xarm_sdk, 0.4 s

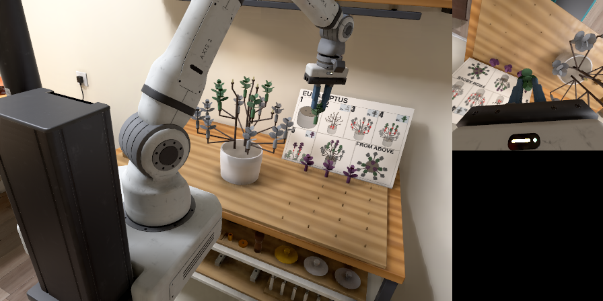R 556 -237 1165, 6 2 -100, -52 85 -1, 19. Base. Camera -368 -353 1466, 80 36 -48, 44 -90 5
arm.set_servo_cartesian([556.5, -236.8, 1165.0, -179.4, 3.6, -148.4])
arm.set_gripper_position(147)
base.move(0.0, 0.0, 0.0)

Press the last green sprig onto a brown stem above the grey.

arm.set_servo_cartesian([520.6, -159.5, 1214.3, -179.9, 3.6, -130.4])
arm.set_gripper_position(0)
base.move(0.1, 0.0, 0.0)
